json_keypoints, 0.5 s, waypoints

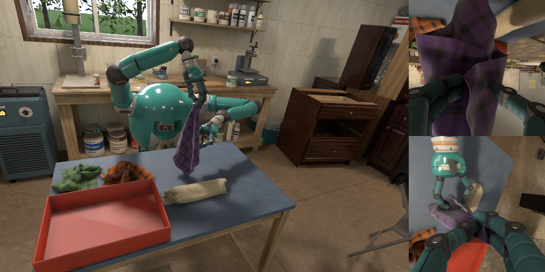R 501 29 374, 36 22 -91, 81 40 42, 0, tips 0 -3 145, 12 2 146, -12 3 147. L 513 28 180, 50 -81 -31, 85 53 0, 40, tips 0 29 145, 12 -28 147, -12 -28 147. Base. Camera 1330 -352 689, -79 40 -46, 40 91 11
{"right": {"points": [457.9, 3.0, 483.1, 493.3, 25.0, 370.1, 509.5, 33.0, 378.5], "thumb": [0.0, -2.6, 145.4], "index": [11.5, 2.0, 146.1], "middle": [-11.5, 3.0, 147.0]}, "left": {"points": [452.3, 124.7, 216.3, 538.5, 43.7, 179.8, 487.4, 11.8, 179.6], "thumb": [0.0, 29.3, 145.0], "index": [11.5, -28.1, 146.5], "middle": [-11.5, -28.0, 146.7]}, "base": [0.0, 0.0, 0.000]}

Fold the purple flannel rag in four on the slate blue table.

{"right": {"points": [458.0, 2.9, 483.0, 493.3, 24.9, 370.0, 509.6, 32.9, 378.4], "thumb": [0.0, 19.2, 132.1], "index": [11.5, -13.9, 137.1], "middle": [-11.5, -13.7, 137.2]}, "left": {"points": [452.3, 124.7, 216.3, 538.2, 43.6, 179.8, 487.6, 12.0, 179.6], "thumb": [0.0, 29.1, 144.9], "index": [11.5, -27.9, 146.8], "middle": [-11.5, -27.6, 146.7]}, "base": [-0.1, 0.0, 0.000]}
